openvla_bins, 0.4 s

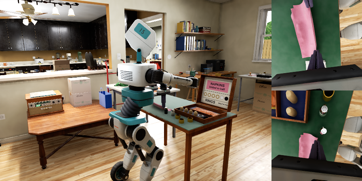R 267 149 1745, 4 97 23, -85 16 -50, 2. L 170 116 1904, 5 97 22, -86 15 -49, 2. Base. Camera 578, -2 -98 -21

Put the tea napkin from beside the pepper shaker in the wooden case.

143 92 129 135 130 118 6 143 92 130 135 130 116 6 128 128 128
